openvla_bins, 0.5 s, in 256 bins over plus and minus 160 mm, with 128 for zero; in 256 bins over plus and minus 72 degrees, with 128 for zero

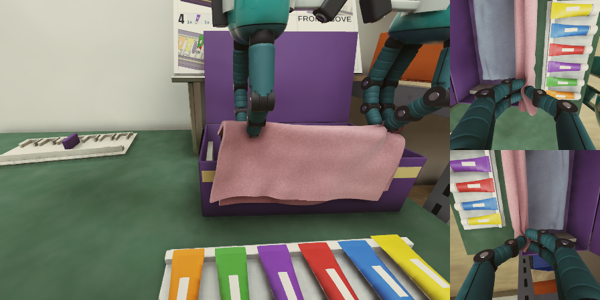R 215 -39 238, -4 88 48, -3 -48 88, 0, tips 0 -6 142, 12 9 146, -12 11 146. L 34 -31 224, 4 89 46, 2 46 -89, 0, tips 0 7 142, 12 -8 145, -12 -11 145. Base. Head 23 25. Camera 216, 0 -91 -42

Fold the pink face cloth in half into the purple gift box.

127 146 194 144 127 128 1 128 128 128 128 128 128 128 128 128 127 146 194 144 128 128 0 128 128 128 128 128 128 128 129 128 128 128 128 128 128
